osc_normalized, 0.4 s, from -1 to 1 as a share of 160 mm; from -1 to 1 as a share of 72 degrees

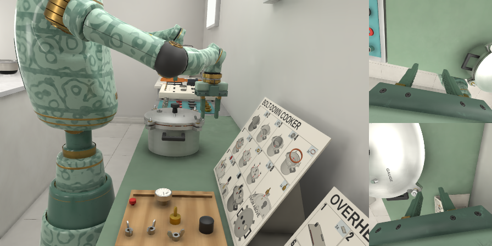R 489 -115 172, 0 0 -100, 100 3 0, 40. L 412 330 254, 0 0 -100, -13 -99 0, 60. Base. Camera 242 -1114 422, 15 95 -27, 99 -14 4

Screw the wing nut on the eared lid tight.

[-0.172, -0.020, 0.000, 0.003, 0.001, 0.059, 0.27, 0.000, 0.000, 0.000, 0.000, 0.000, 0.000, -0.09, 0.000, 0.000, 0.000]
